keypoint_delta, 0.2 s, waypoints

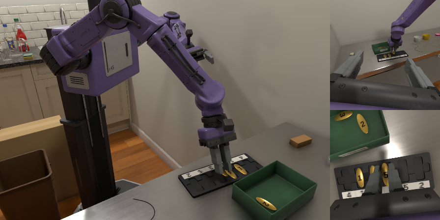R 153 457 567, 17 91 -37, -91 0 -41, 18. L 128 260 961, 21 13 -97, -95 25 -17, 94. Camera 501, -1 43 90, 100 3 0

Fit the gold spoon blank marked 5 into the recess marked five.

R462509483483500493515500508 L500500500
